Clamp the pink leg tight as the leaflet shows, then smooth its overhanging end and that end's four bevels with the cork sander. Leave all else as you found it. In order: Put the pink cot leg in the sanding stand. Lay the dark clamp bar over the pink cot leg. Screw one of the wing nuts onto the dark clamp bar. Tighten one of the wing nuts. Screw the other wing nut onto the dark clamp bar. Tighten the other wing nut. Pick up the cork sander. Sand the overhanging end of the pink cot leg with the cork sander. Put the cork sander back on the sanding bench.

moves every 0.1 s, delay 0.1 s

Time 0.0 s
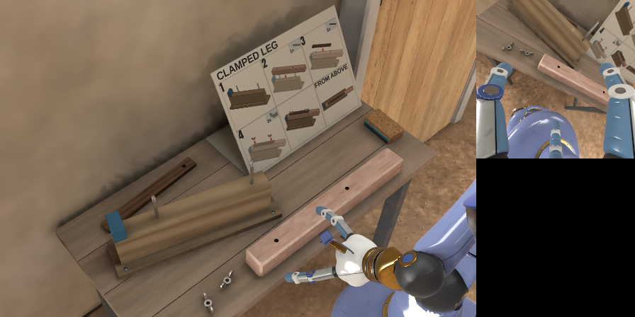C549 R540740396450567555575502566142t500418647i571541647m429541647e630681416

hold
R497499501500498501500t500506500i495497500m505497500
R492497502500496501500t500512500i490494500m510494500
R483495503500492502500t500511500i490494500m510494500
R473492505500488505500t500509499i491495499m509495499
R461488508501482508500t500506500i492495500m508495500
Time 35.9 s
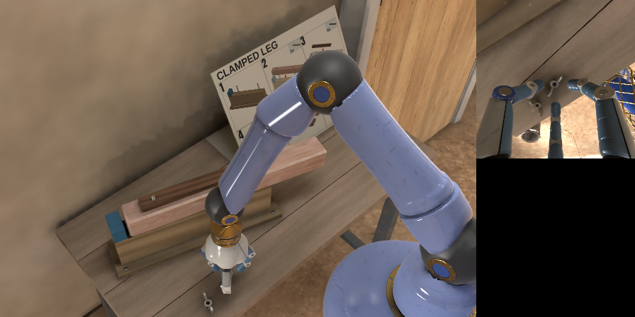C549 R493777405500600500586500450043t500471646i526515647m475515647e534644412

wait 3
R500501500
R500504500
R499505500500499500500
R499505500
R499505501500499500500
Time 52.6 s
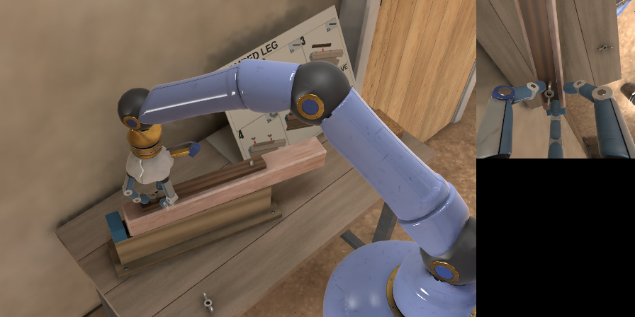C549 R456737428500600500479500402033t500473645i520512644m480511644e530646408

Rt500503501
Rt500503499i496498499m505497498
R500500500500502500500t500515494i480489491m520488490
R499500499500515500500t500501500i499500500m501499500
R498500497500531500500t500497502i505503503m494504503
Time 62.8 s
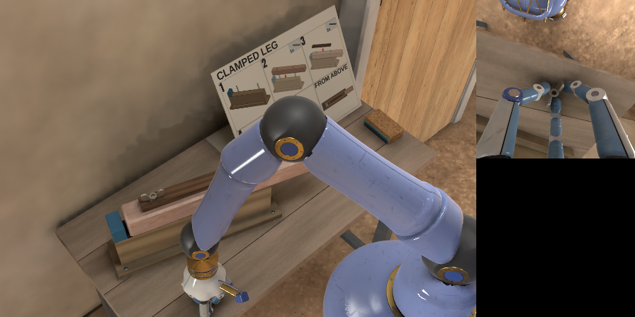C549 R482784391500600499413500451018t500483647i515509647m485509647e521649393

Rt500506497i490494495m509494495
Rt500506497i492495496m508495496
Ri495496497m506496497
Rt500506498m505496498
hold
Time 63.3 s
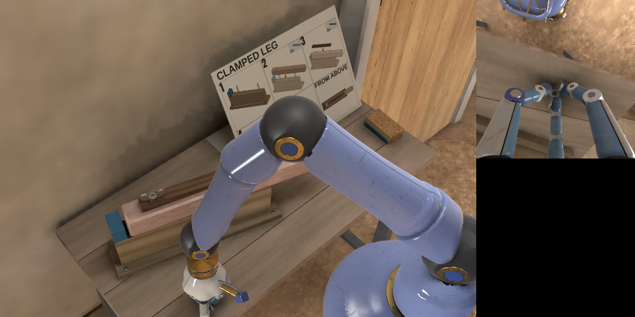C549 R482784391500600499413500451013t500484646i511507645m488508646e521649393

hold
Ri496497498m504496497
Rt500504498i498498499m502497498
R500497500
R500493500
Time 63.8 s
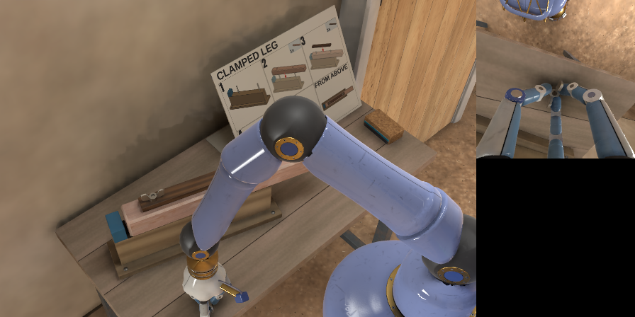C549 R482783391500600499413500451013t500484646i511507646m487508646e521649393

R502485503501498502500
R504476508502495504500
R508467517504488508500
R512460526506481512500
R515458533508477513500
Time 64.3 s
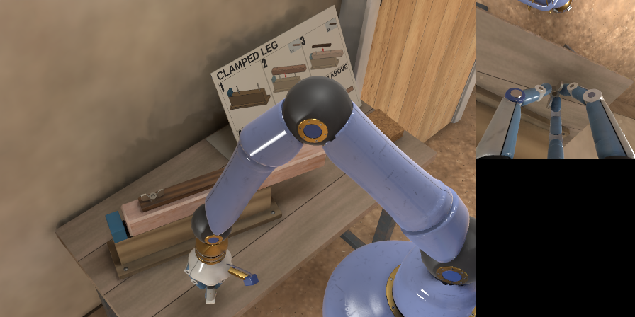C549 R485769398487599504423493436013t500484646i511507646m487508645e533636394

R516460538510475511500t500506497i497496498m503495498
R516462540512473507500m504495498
R517463540513472502500t500507497i496496498
R517464542513472498500m504495497
R517465544512472495500
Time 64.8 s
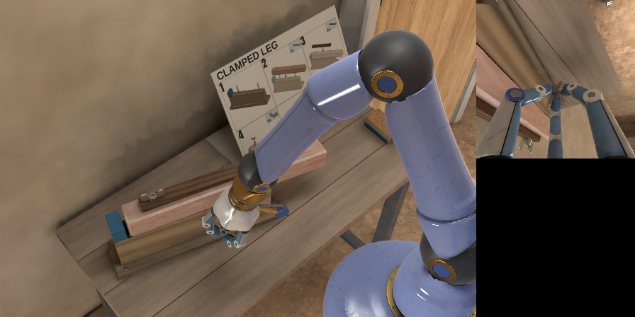C549 R493748420472595514465503406013t500484646i511507646m488507646e557622399

R517467546510471492500
R516469546507470489500
R516472547502469485500
R516475547497468483500
R513483540494473484500
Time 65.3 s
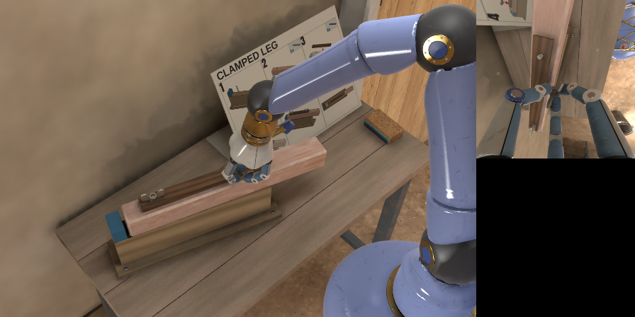C549 R503731445487599510524513404013t500484646i511507646m487507645e574624413

R510493531493479487500
R506501519494487491500
R502504510496494495500
R500504503i497495498m504495498
R500502500
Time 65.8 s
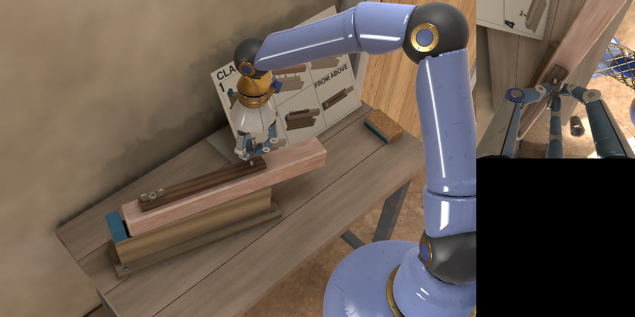C549 R506730455500600500546500411013t500484646i511506646m487507645e573632425

hold
Rt500505498i499497499m502496499
Ri500498499m501496499
R500502500
R500504500501499500500t500506497
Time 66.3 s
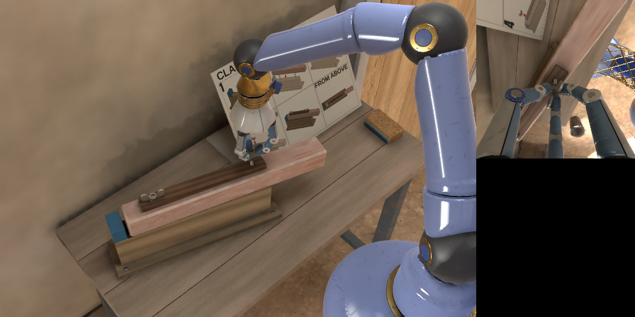C549 R506731455500600500546500411014t500484646i512507646m487507646e573632425

R501505500
R501505500
R501505501
R501505501501501501500
R501505500
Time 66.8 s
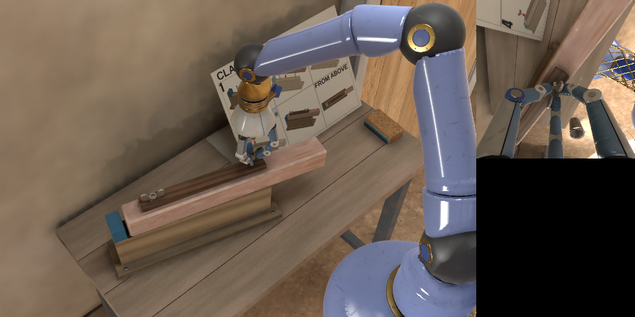C549 R506734455500600501546501411013t500484646i512507646m487507646e572632425

R500505499
R499505499t500506497i499496499m502496498
R499505499
R500505498
R500504499
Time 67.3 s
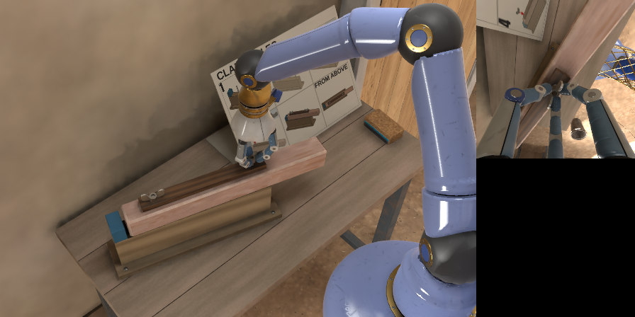C549 R506737454499600502546502411013t500484646i512506646m487507646e572633426

R499503499
R499502499
R500499500t500505498i498498499m501496499
hold
Rt500507497
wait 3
R499500500500521500500
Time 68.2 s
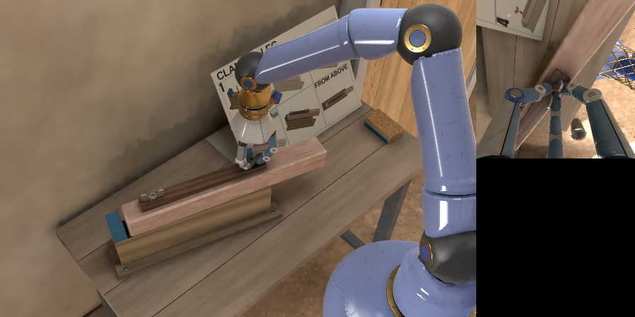C549 R506737454499600502546502411013t500484646i512506646m488507646e571633426

R499500500500543500500
R498500499500552500500
R498500500500552500500m502494498
R498500500500552499500i496497498m502493498
R498500500500552499500t500507497
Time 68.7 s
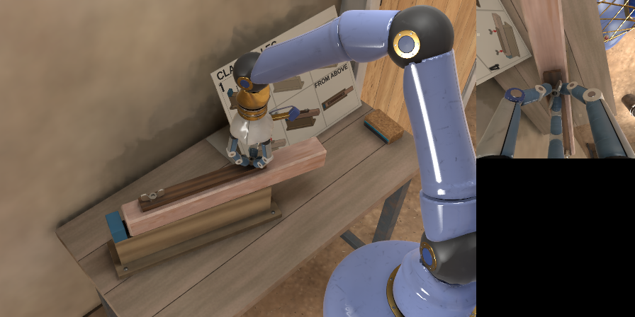C549 R506737454501600502458502409013t500484646i513506646m488508645e565631420

R499500501500551500500
R499500501500552500500i495498498
R498500501500552500500
R499500502500552500500
R499500502500551500500
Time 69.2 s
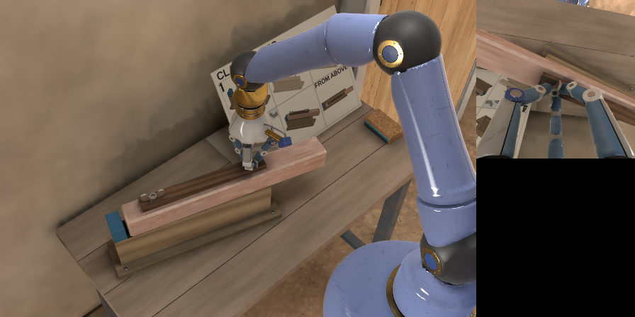C549 R505737454502600500401502485013t500484646i512505646m488507645e560629415

R499500502500551499500
R499500502500552499500
R500500502500549500500
R500499502500530500500
hold
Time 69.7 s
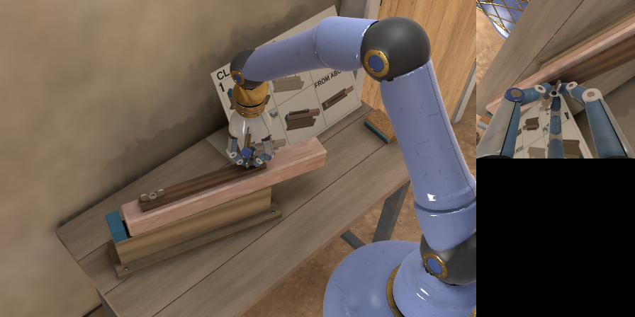C549 R505737455502600498423502564013t500484646i512505646m488507646e555629412

R500499501
hold
hold
R500497501t500512494i492497496m506491495
R500496501i491496495m507490494
Rt500513493
